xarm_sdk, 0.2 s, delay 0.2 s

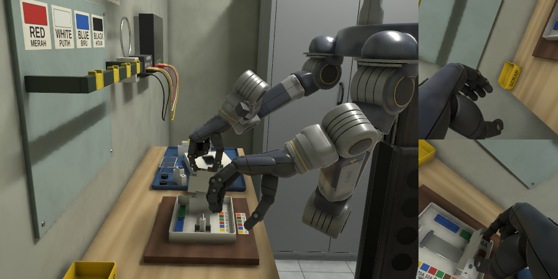R 468 109 170, 0 0 -100, 100 -2 0, 22, tips 15 20 124, 15 69 125, 6 45 62, -10 42 56, -22 41 51. L 415 424 197, 42 27 -86, -84 48 -26, 46, tips 15 -16 124, 21 -77 125, 4 -78 125, -12 -78 122, -27 -80 109. Base. Camera 468 980 483, -1 -96 -26, -100 1 2
right.set_servo_cartesian([468.0, 109.3, 170.2, -179.9, 0.1, 88.8])
right.set_gripper_position(194)
right.move_thumb(15.3, 19.9, 124.2)
right.move_index(15.3, 68.9, 125.5)
right.move_middle(6.2, 44.6, 62.4)
right.move_ring(-10.1, 42.4, 56.2)
right.move_little(-21.7, 41.4, 50.9)
left.set_servo_cartesian([414.7, 423.6, 197.0, -163.1, 25.4, -112.3])
left.set_gripper_position(409)
left.move_thumb(15.2, -16.3, 124.2)
left.move_index(21.0, -77.5, 125.2)
left.move_middle(4.1, -77.7, 124.9)
left.move_ring(-12.4, -78.4, 121.7)
left.move_little(-27.5, -80.3, 109.2)
base.move(0.0, 0.0, 0.0)

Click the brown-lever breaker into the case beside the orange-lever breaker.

right.set_servo_cartesian([471.3, 111.9, 158.5, -175.3, 1.5, 88.9])
right.set_gripper_position(59)
right.move_thumb(15.3, 36.9, 120.2)
right.move_index(17.4, 52.2, 121.2)
right.move_middle(6.2, 44.7, 62.3)
right.move_ring(-10.6, 41.9, 56.7)
right.move_little(-21.3, 41.4, 50.9)
left.set_servo_cartesian([414.6, 423.7, 196.9, -163.1, 25.4, -112.3])
left.move_thumb(15.4, -16.2, 124.2)
left.move_index(21.0, -76.8, 125.6)
left.move_middle(4.1, -77.2, 125.2)
left.move_ring(-12.5, -78.7, 121.7)
left.move_little(-27.4, -80.2, 109.2)
